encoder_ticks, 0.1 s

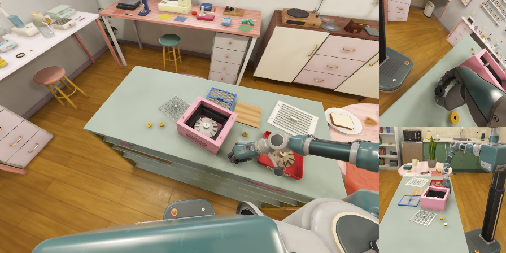R joints 74 82 -121 113 117 -28 -83, 312 -257 16, 1 0 -100, 17 99 0, 25, tips 15 26 124, 24 65 126, 6 65 125, -10 40 66, -22 39 60. Torso joints 760. Base. Head -5 58. Camera 120 -11 667, 53 -4 -85, -9 -100 0
2884,2981,668,3331,3382,1733,1108,25,15,26,124,24,65,126,6,65,125,-10,40,66,-22,39,60,760,0,0,2048,1992,2708

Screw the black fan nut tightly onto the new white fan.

2884,2982,668,3331,3382,1734,1107,23,15,26,124,24,64,126,6,66,125,-10,40,66,-21,39,60,760,0,0,2048,1993,2706
